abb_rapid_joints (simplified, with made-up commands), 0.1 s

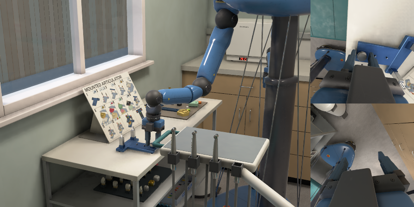R joints 45 -1 114 0 -114 -45, 319 -456 883, 0 0 -100, 0 -100 0, 94. L joints 97 23 75 2 -97 24, 28 710 836, 2 2 -100, 86 50 3, 40. Torso joints 711. Base. Camera -1419 1698 1563, 79 -55 -29, -57 -82 -1
T_ROB_R: MoveAbsJ [45.1,-0.6,114.4,0.0,-113.9,-45.2], v10, fine, tool0;
T_ROB_R: g_MoveTo 94.0;
T_ROB_L: MoveAbsJ [96.7,22.7,74.8,1.5,-96.7,23.7], v10, fine, tool0;
T_ROB_L: g_MoveTo 39.6;
Set_torso [710.5];
Set_base [0.0,0.0,0.0];

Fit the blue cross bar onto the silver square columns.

T_ROB_L: MoveAbsJ [96.7,22.7,75.7,1.5,-97.5,23.7], v40, fine, tool0;
Set_base [0.0,0.1,0.0];
